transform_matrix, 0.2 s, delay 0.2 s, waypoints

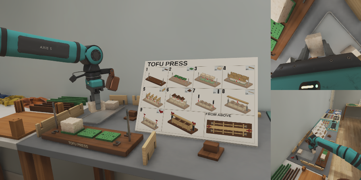R 673 -76 935, 0 0 -100, 40 92 0, 43. Base. Camera 126 -773 1185, 75 63 -22, 63 -77 -7
matrix: -0.918 0.396 0.003 0.673 0.396 0.918 0.003 -0.076 -0.002 0.004 -1.000 0.935; gripper: 0.043
base: 0.000 0.000 0.000

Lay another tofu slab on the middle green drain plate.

matrix: -0.715 0.699 0.001 0.623 0.699 0.715 -0.002 -0.117 -0.002 -0.001 -1.000 0.955; gripper: 0.042
